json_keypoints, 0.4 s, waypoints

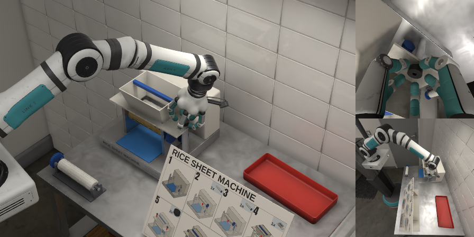R 719 -42 193, -6 33 -94, -99 11 11, 40, tips 0 -28 146, 26 -8 146, 16 23 146, -16 23 146, -26 -8 146. Base. Camera -195 -1189 1438, 47 60 -65, 78 -63 -3
{"arm": {"points": [726.9, -81.7, 305.4, 749.2, -45.1, 189.3, 689.5, -38.5, 195.7], "thumb": [0.0, -28.3, 146.4], "index": [26.1, -8.4, 146.3], "middle": [16.4, 22.8, 146.3], "ring": [-16.4, 22.9, 146.3], "little": [-26.1, -8.4, 146.3]}, "base": [0.0, 0.0, 0.000]}

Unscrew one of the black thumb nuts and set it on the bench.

{"arm": {"points": [725.3, -79.7, 300.3, 744.9, -43.7, 184.3, 691.3, -37.6, 189.8], "thumb": [0.0, -24.3, 146.4], "index": [22.2, -7.4, 146.3], "middle": [14.4, 18.9, 146.3], "ring": [-14.4, 18.9, 146.3], "little": [-22.1, -7.4, 146.3]}}
